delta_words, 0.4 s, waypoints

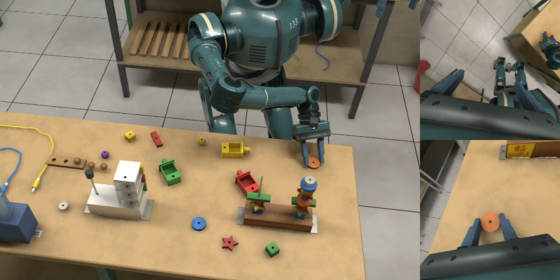R 330 1095 883, 13 76 -63, -98 0 -21, 40. L 561 738 1180, 0 100 0, -93 0 -36, 110. Base. Camera 1114, 0 75 66, 100 0 0

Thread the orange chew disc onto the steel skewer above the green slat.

R left 2 up 16 near 1 cw 1 close 4 L right 0
